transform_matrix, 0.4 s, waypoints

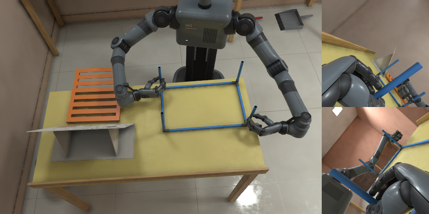R 396 -178 875, -93 37 0, 37 93 1, 14, tips 17 32 124, 25 63 125, 6 62 125, -13 40 66. L 547 305 875, -52 -86 0, -85 52 1, 15, tips 17 -30 123, 25 -61 124, 6 -62 124, -13 -40 67. Base. Camera 1215 70 2051, -48 -15 -86, -20 98 -6
right matrix: 0.000 0.370 -0.929 0.396 -0.007 0.929 0.370 -0.178 1.000 0.006 0.003 0.875; gripper: 0.014; thumb: 0.017 0.032 0.124; index: 0.025 0.063 0.125; middle: 0.006 0.062 0.125; ring: -0.013 0.040 0.066
left matrix: 0.010 -0.855 -0.519 0.547 -0.001 0.519 -0.855 0.305 1.000 0.009 0.005 0.875; gripper: 0.015; thumb: 0.017 -0.030 0.123; index: 0.025 -0.061 0.124; middle: 0.006 -0.062 0.124; ring: -0.013 -0.040 0.067
base: 0.000 0.000 0.000

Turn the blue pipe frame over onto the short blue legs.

right gripper: 0.000; thumb: 0.017 0.040 0.122; index: 0.025 0.056 0.124; middle: 0.006 0.055 0.123
left gripper: 0.000; thumb: 0.017 -0.032 0.123; index: 0.025 -0.058 0.124; middle: 0.006 -0.056 0.124
base: 0.000 0.000 0.001
